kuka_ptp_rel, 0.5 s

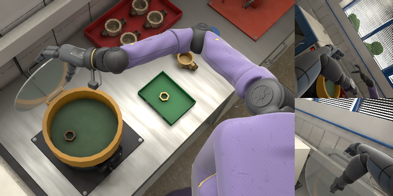R joints 46 59 -38 102 17 -55 73, 606 -413 447, 60 4 -80, 73 -42 54, 83, tips 16 -11 104, 26 92 106, 7 92 106. L joints 17 27 -24 128 59 -32 84, 413 51 496, -3 -98 17, -100 4 8, 83, tips 17 11 104, 26 -92 107, 7 -92 107. Torso joints 606. Camera 394 113 1408, -6 -41 -91, -100 1 6

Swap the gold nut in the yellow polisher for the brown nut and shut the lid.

R: PTP_REL {A1 -2.93, A2 1.87, A3 -0.73, A4 8.99, A5 -1.93, A6 -5.86, A7 5.48}
L: PTP_REL {A1 -0.05, A2 0.04, A3 -0.02, A4 -0.02, A5 0.05, A6 0.08, A7 -0.07}
